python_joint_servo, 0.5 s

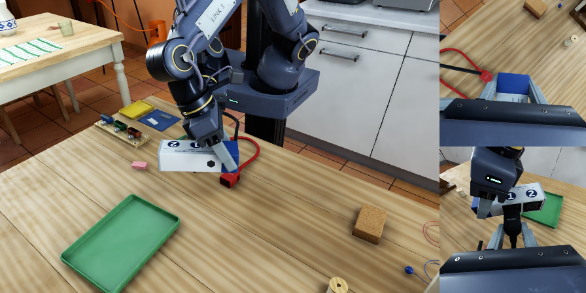R joints -47 54 -2 98 47 -25 128, 514 207 144, 70 46 -54, 58 -81 6, 33. L joints -18 48 -30 70 -22 79 135, 536 307 143, -22 39 -89, 77 63 8, 55. Torso joints 466. Camera 937 605 547, -62 -50 -60, -61 79 -2
right.servo_j([-0.815, 0.943, -0.037, 1.719, 0.825, -0.434, 2.236])
right.gripper.move(0.033)
left.servo_j([-0.322, 0.845, -0.527, 1.215, -0.382, 1.372, 2.351])
left.gripper.move(0.055)
torso.move(0.466)

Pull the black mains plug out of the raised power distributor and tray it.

right.servo_j([-0.783, 0.909, -0.011, 1.784, 0.780, -0.456, 2.262])
right.gripper.move(0.000)
left.servo_j([-0.275, 0.857, -0.524, 1.177, -0.397, 1.352, 2.275])
left.gripper.move(0.045)
